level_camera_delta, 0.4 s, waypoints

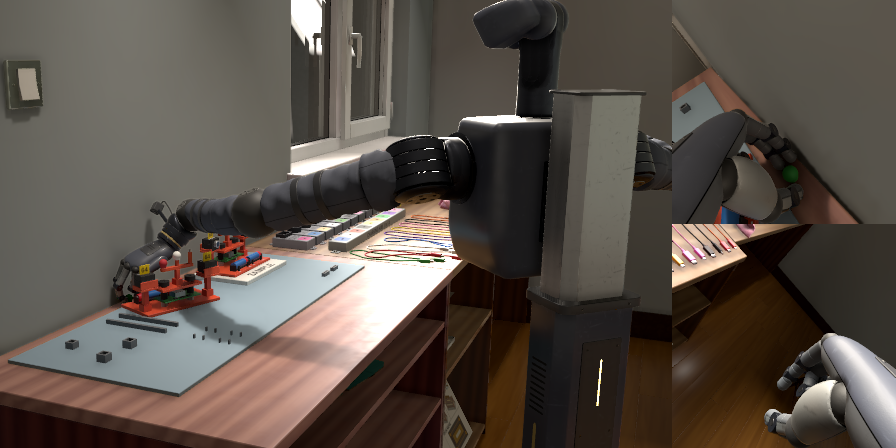R 623 340 2135, 9 100 -1, 23 -1 97, 13, tips 15 27 124, 15 66 126, 7 44 74, -10 40 66, -22 39 60. L -446 534 1718, -27 96 10, 65 10 75, 22, tips 15 -29 125, 24 -66 126, 6 -66 126, -10 -40 65, -21 -39 59. Base. Camera 551, 0 21 98, 100 -2 0

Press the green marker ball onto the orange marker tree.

R500500500500500500499t500500500i500500500m500500500r500500500l500500500 L500501501500500500495t500497500i500508499m500506499r500500500l500500500 B500500500
